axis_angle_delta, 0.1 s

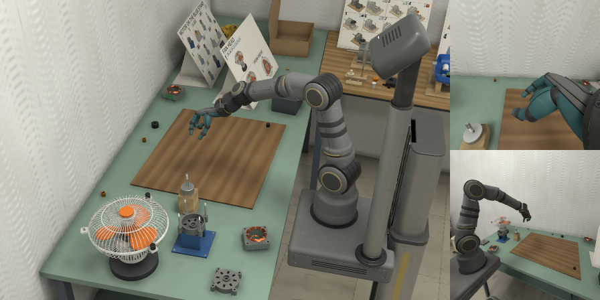R 541 -117 240, 27 49 -83, 87 -49 0, 16, tips 13 19 104, 13 60 105, 5 36 62. Base. Camera 58 1351 1297, 20 -78 -59, -97 -25 -1

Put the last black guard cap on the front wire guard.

position: -2.8 -7.2 -0.7; rotation: -0.15 0.12 -0.98 7.1; gripper: 1.7; thumb: 0.0 0.0 0.0; index: 0.0 -0.1 0.0; middle: 0.0 0.0 0.0
base: 0.0 0.0 0.0
